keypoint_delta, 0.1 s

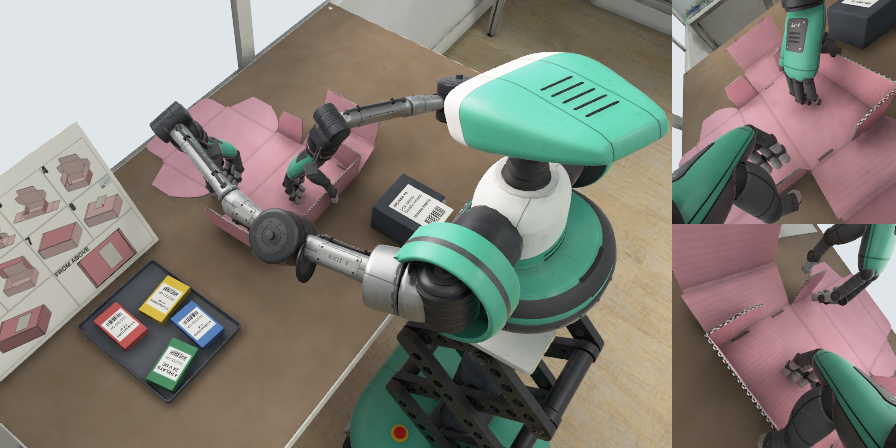R -16 1131 906, 34 93 -12, -89 36 27, 79, tips 16 -1 124, 21 93 125, 4 93 125, -12 89 122, -28 91 109. L -212 1099 906, -4 97 -25, -66 -21 -72, 36, tips 15 -21 124, 21 -72 126, 4 -72 125, -13 -73 122, -28 -75 109. Base. Camera 1164, 2 80 59, 100 -3 0

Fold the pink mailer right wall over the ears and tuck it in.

R499506501501497502510498499t499502500i499502500m500500500r500500500l500500500 L499501501507502506494498492t500496500i500505500m500505500r500504500l500504500 B500500500
